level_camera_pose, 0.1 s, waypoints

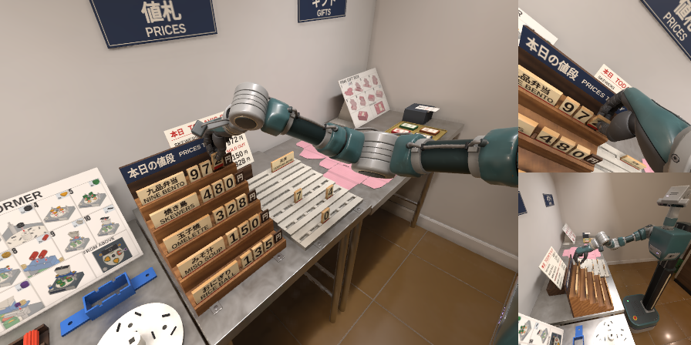R -144 298 571, -18 96 22, -61 -29 74, 3, tips 15 38 124, 24 56 125, 6 57 125, -10 42 56, -22 42 51. Base. Camera 519, -5 54 84, 100 9 0
R464574393482596522439471574003t500500500i500500500m500500500r500500500l500500500 B500500500

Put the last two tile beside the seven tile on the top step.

R464575394481596523439471574000t502516494i499491497m499493497l501499501
